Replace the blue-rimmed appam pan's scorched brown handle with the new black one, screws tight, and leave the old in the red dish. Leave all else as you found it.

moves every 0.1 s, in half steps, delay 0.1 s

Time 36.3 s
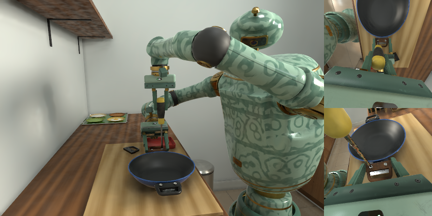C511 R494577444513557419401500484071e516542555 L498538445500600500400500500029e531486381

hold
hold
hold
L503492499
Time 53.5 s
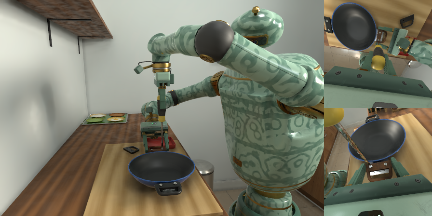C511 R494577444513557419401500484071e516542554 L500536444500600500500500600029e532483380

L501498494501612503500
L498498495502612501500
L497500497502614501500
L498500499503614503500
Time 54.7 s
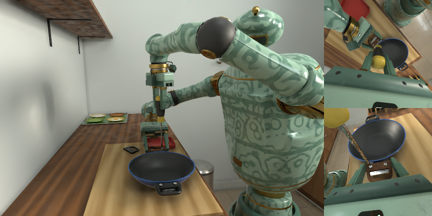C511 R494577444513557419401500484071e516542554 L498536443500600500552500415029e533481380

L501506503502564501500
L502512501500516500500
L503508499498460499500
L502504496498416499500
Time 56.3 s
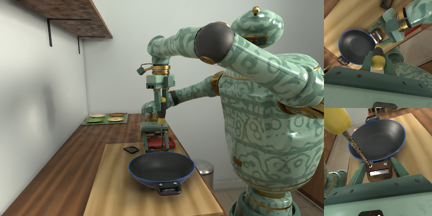C511 R494577444513557419401500484071e516542554 L499538443500600501556499583029e532484378

L503502503496396498500
L503502503497396497500
L501502503499396497500
L501502503499402497500
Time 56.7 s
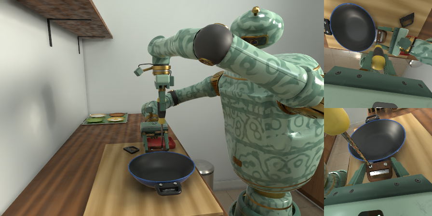C511 R494577444513557419401500484071e516542554 L500538444500600500482500598029e532485379

L501502503498438499500
L502502501498478499500
hold
hold
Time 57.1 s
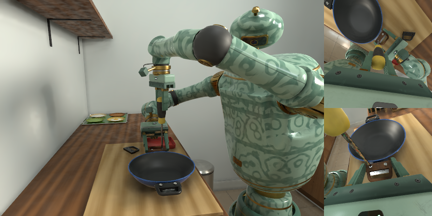C511 R494577444513557419401500484071e516542554 L500538445500600500448500585029e531486380

L503492499
L503482499500506500500
L501484498500542500500
L500492496500582500500
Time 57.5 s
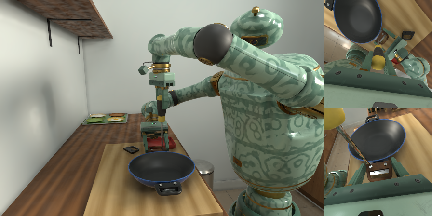C511 R494577444513557419401500484071e516542554 L500536445500600500453500588029e532485380

L495498496501600503500
L493498495503604503500
L492498494501604503500
L488498493501604503500
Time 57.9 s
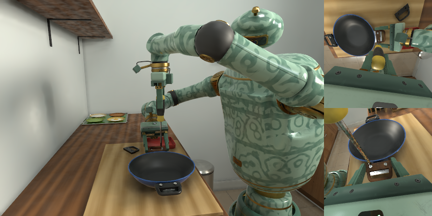C511 R494577444513557419401500484071e516542554 L498536444500600500526500597029e532483380

L485498494501604503500
L483498495501604503500
L482498497502604501500
L484498497502602501500
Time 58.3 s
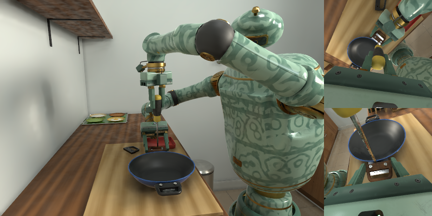C511 R494577444513557419401500484071e516542554 L495536442500600500587500549029e533482381

L484498497503602503500
L482498497503604503500
L484498497501604503500
L485498500501604503500
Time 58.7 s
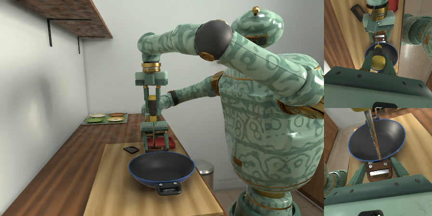C511 R494577444513557419401500484071e516542554 L490536441500600500596500473029e532482382

L487500501501604503500
L490500502501604503500
L494498504501604503500
L497498503501596503500
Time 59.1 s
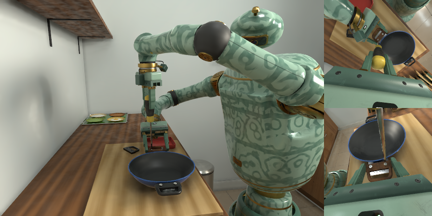C511 R494577444513557419401500484071e516542554 L488536442500600500547500412029e532482384

L497498501502560501500
L500498500
L502498501500502500500
hold
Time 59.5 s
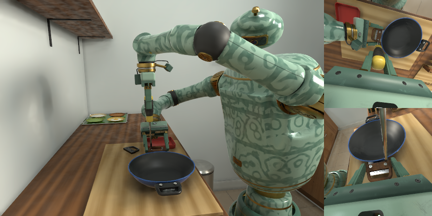C511 R494577444513557419401500484071e516542554 L487536442500600500513500401029e532483385

hold
hold
L504508500
L506516501
L504516502
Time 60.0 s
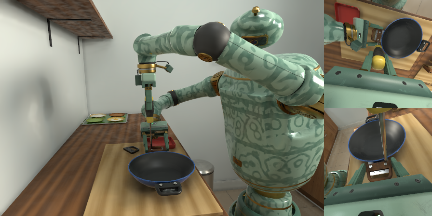C511 R494577444513557419401500484071e516542554 L487537442500600500513500401029e532483385

L502512501
hold
hold
L500504500
hold
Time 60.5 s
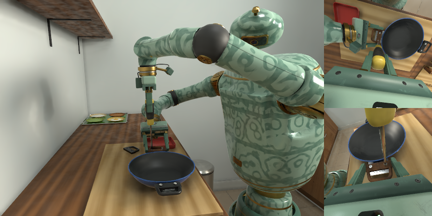C511 R494577444513557419401500484071e516542554 L488539442500600501513500401029e531484385

hold
L502502496498452499500
L502502494498404499500
L504502495496388498500
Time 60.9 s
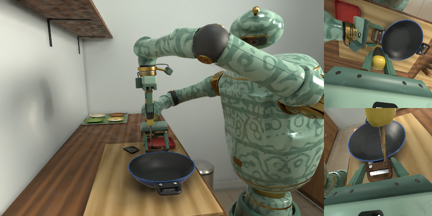C511 R494577444513557419401500484071e516542554 L488539442500600500528500404029e531484384

L504502495496386498500
L506502496496386498500e498510490
L506502496497386497500
L505502498497386497500
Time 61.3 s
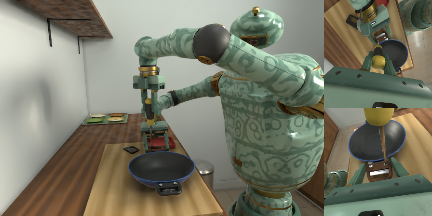C511 R494577444513557419401500484071e516542554 L488539442500600501590501457029e531485383

L507502499497386497500
L507502499497386497500
L506502501497384497500
L506502502497386497500
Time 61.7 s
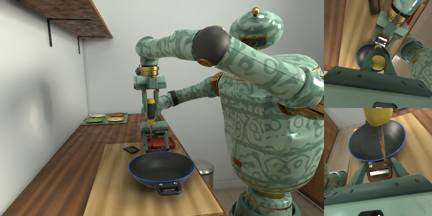C511 R494577444513557419401500484071e516543555 L489539441500600501591500541029e531486382

L506502502497388497500
L506502502497384497500
L503502503497384497500
L503502503498386495500
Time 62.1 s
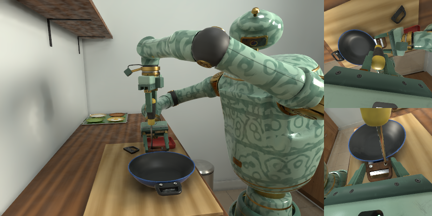C511 R494577444513557419401500484071e516543555 L490539442499600501527499596029e531486382

L500502504498386495500
L500502504497386497500
L500502504497386497500
L499502502497386497500e491516505
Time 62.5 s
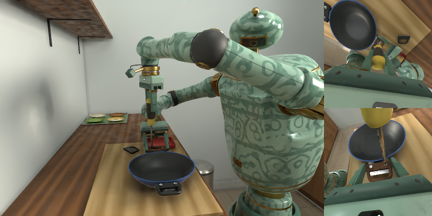C511 R494577444513557419401500484071e516543555 L490539443499600501445499583029e530487383

L497502501498386495500
L497502501498386495500
L498502499497394497500
L500502500499434497500
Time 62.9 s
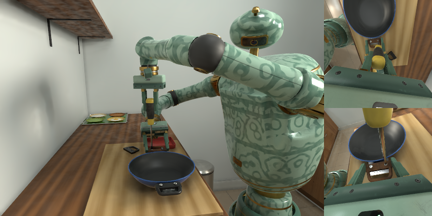C511 R494577444513557419401500484071e516542554 L489539444500600500401500512029e529490384

hold
L503502499500496500500
hold
hold
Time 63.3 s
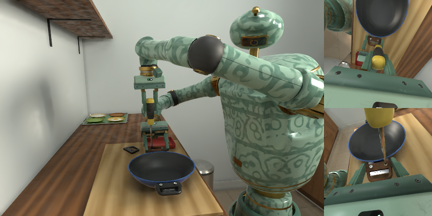C511 R494577444513557419401500484071e516542554 L489539444500600501402500482029e529491383

L502492501
L502482501498508499500
L504484500500548500500
L506492501501590503500
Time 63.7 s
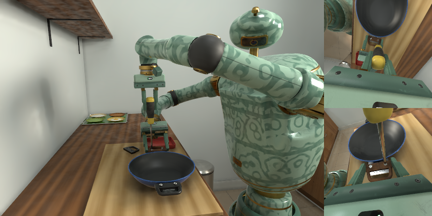C511 R494577444513557419401500484071e516542554 L489537444500600500401500484029e529490384

L505498498501610503500
L505498498501612503500
L505498498501612503500
L506498496501612503500
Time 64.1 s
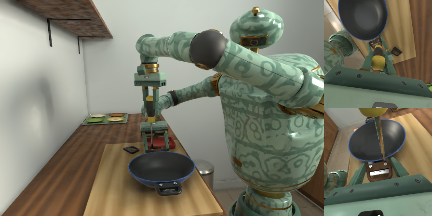C511 R494577444513557419401500484071e516542554 L489536443500600500418500557029e530487384

L504500495503612503500
L502500496504614502500
L500500496501614503500
L500500496501614503500
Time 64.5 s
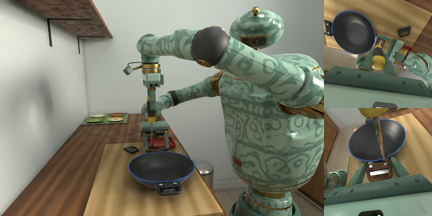C511 R494577444513557419401500484071e516542554 L490537442500600500490500600029e531486383

L500498496501614503500
L500498496501612503500
L499500497501612503500
L497500497502614501500
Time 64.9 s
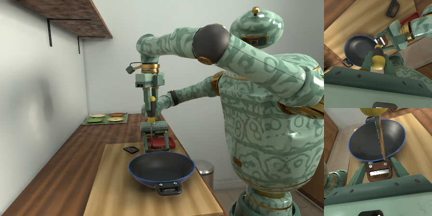C511 R494577444513557419401500484071e516542554 L490537442500600500569500572029e531484383

L496498498504614502500
L496498500503614503500
L497500501501614503500
L497500501501614503500
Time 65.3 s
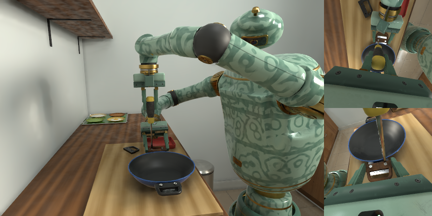C511 R494577444513557419401500484071e516542554 L489537441500600500600500494029e532484383

L497500503501612503500
L498498504501614503500
L500498504501614503500
L498500504502604501500
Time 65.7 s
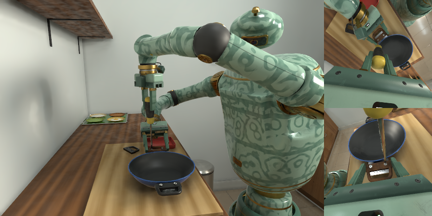C511 R494577444513557419401500484071e516542554 L488537442500600500560500420029e532483384

L499506502502564501500
L502512501500516500500
L503508499498456499500
L502502494498410499500
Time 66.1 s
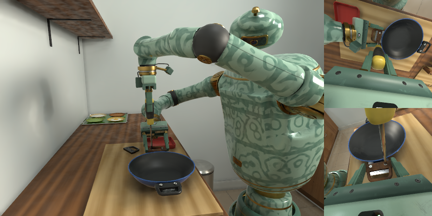C511 R494577444513557419401500484071e516542554 L488539442500600500516500401029e531484385

L502502494499390497500
L504502495497386497500
L506502496496386498500
L508502497496386498500e496508494
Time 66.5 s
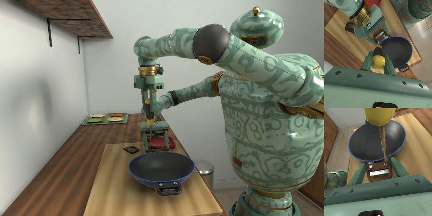C511 R494577444513557419401500484071e516542554 L488539441500600501579500439029e531484383

L505502498497384497500
L505502498497384497500
L507502499497386497500
L506502501497384497500
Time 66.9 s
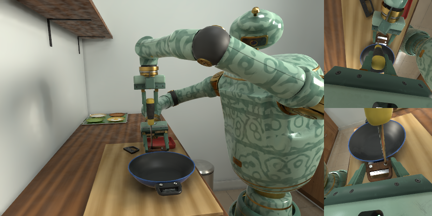C511 R494577444513557419401500484071e516542555 L489539441500600501598500521029e531486382

L506502502497386497500
L506502502495386496500
L506502502497386497500
L503502503497386497500
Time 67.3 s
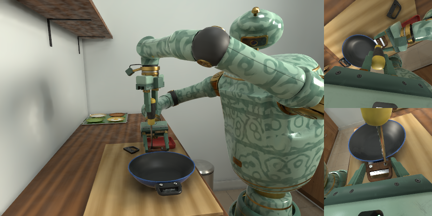C511 R494577444513557419401500484071e516542555 L490539442499600501547500588029e531486382

L503502503498384495500
L501502503498386495500
L501502503497386497500e492512508
L500502504497386497500
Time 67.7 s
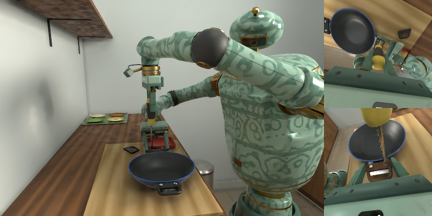C511 R494577444513557419401500484071e516542554 L490538443499600501464499593029e530487382

L498502504497386497500
L497502501498384495500
L497502501498386495500
L498502499497396497500
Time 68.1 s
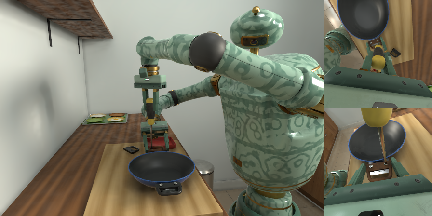C511 R494577444513557419401500484071e516542554 L489538444500600500405500532029e529489383

L500502500498434499500
hold
hold
hold
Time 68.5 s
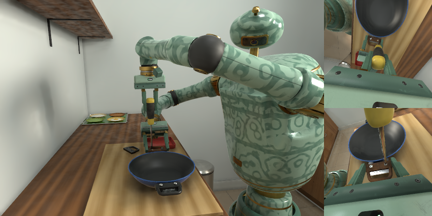C511 R494576444513557419401500484071e516542554 L489538444499600500402500482029e529490384

L503492499
L503482499500508500500
L504484500500548500500
L506492501502590501500
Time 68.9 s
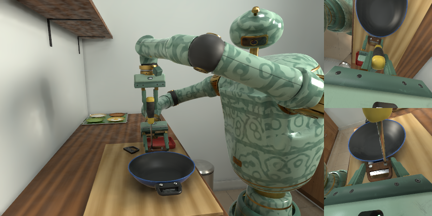C511 R494577444513557419401500484071e516542554 L489537444500600500401500484029e529489384

L504498500501608503500
L503500497501612503500
L506498496501614503500
L506498496503612503500
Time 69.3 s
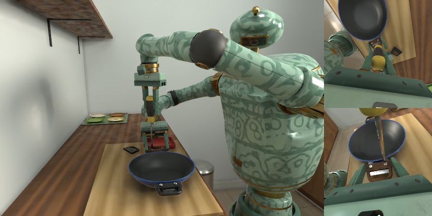C511 R494577444513557419401500484071e516542554 L489536443500600500418500557029e530487384

L503498497503612503500
L502500496501612503500
L502500496501612503500
L502500494501614503500
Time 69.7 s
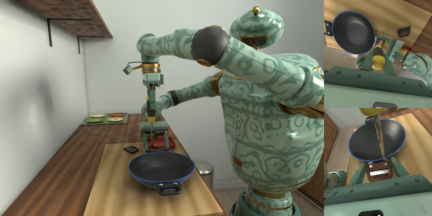C511 R494577444513557419401500484071e516542554 L490536443500600500490500599029e531485383

L501498494501614503500
L497498497502614501500
L496500498502612501500
L497500497503612503500
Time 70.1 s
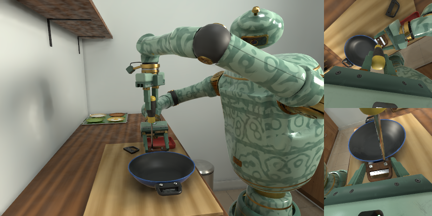C511 R494577444513557419401500484071e516542554 L490536442500600500570500572029e532484383

L496498498503614503500
L498498499501614503500
L497500501501614503500
L497500503501612503500
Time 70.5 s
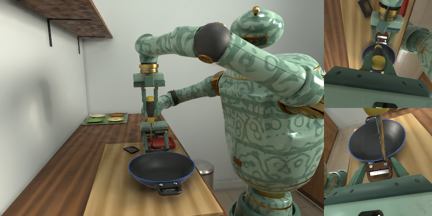C511 R494577444513557419401500484071e516542554 L489537441500600500600500493029e532484383

L497500503501612503500
L498500504501614503500
L498498504501614503500
L498498504502606501500
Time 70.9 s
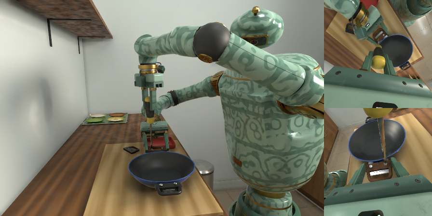C511 R494577444513557419401500484071e516542554 L488537442500600500560500420029e532483384

L501506503502564501500
L502512501500514500500
L502508496498456499500
L502502494498410499500
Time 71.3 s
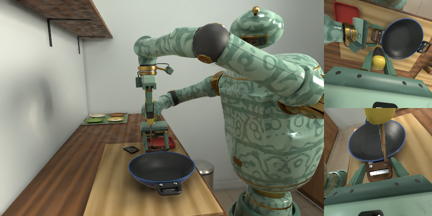C511 R494577444513557419401500484071e516542554 L488538442500600500515500401029e531484385

L504502495496390498500
L504502495497386497500e495510496
L506502496497384497500
L506502496497384497500
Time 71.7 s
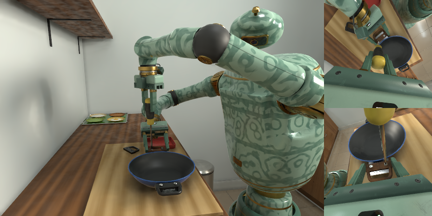C511 R494577444513557419401500484071e516542554 L488538442500600500579500439029e531485383

L508502497497386497500
L507502499497386497500
L506502501497386497500
L506502501497386497500
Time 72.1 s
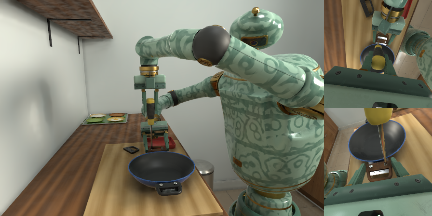C511 R494576444513557419401500484071e516542555 L489538441500600501598500521029e531486382

L506502502497386497500
L506502502497384497500
L505502504497384497500
L503502503497384497500
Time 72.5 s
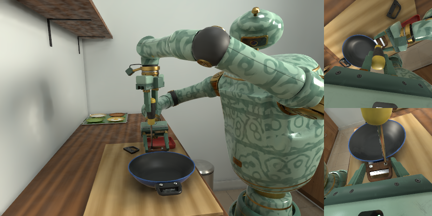C511 R494577444513557419401500484071e516542555 L490538442499600501548500588029e531486382

L503502503498386495500e493512506
L501502503498386495500
L501502503497386497500
L500502504497386497500
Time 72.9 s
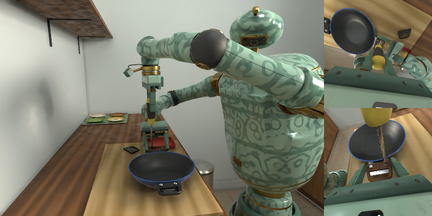C511 R494576444513557419401500484071e516542554 L490538443499600501463499593029e530488382

L499502502497386497500
L497502501498384495500
L497502501498386495500
L497502501497392497500
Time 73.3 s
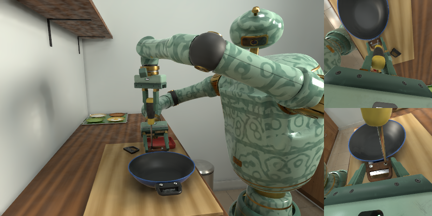C511 R494577444513557419401500484071e516542554 L489538444500600501406499533029e529489383

L500502500498434499500
L501502498500476500500
hold
hold
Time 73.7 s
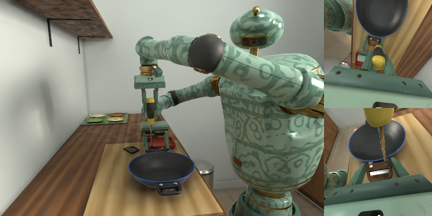C511 R494576444513557419401500484071e516542554 L489538444499600500402500482029e529490384

L502492501
L502482501498508499500
L504484500500550500500
L507494499502592501500
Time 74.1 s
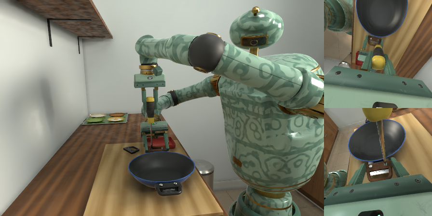C511 R494577444513557419401500484071e516542554 L489537444500600500401500484029e529489384

L505498498501608503500
L505498498503610503500
L505498498503614503500
L503498497501614503500
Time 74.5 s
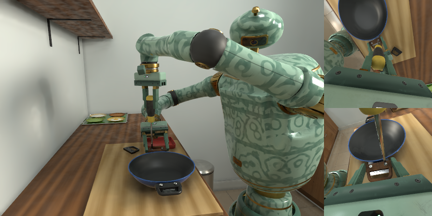C511 R494577444513557419401500484071e516542554 L490536443500600500418500557029e530487384

L503498497501612503500
L503500497501612503500
L502500494501614503500
L501500494501612503500
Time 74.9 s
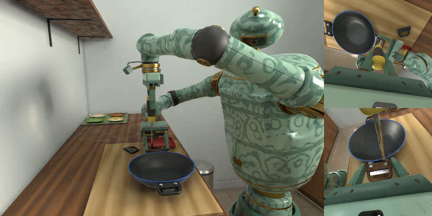C511 R494577444513557419401500484071e516542554 L490536443500600500490500600029e531485383

L500498496503612503500
L499498497504614502500
L497500497502614501500
L497500497501612503500
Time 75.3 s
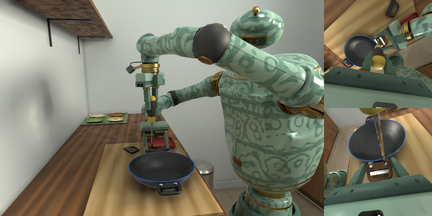C511 R494577444513557419401500484071e516542554 L490536442500600501570500572029e532484382

L496500498501614503500
L496500500501612503500
L497500501503612503500
L497498501503614503500
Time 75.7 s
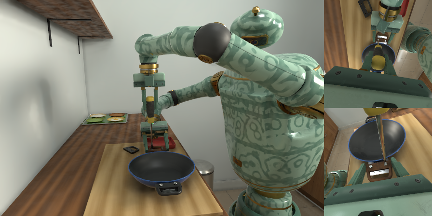C511 R494577444513557419401500484071e516542554 L489537441500600500600500494029e532484383

L497498501501614503500
L498500504501612503500
L499498506501612503500
L500498504501604503500
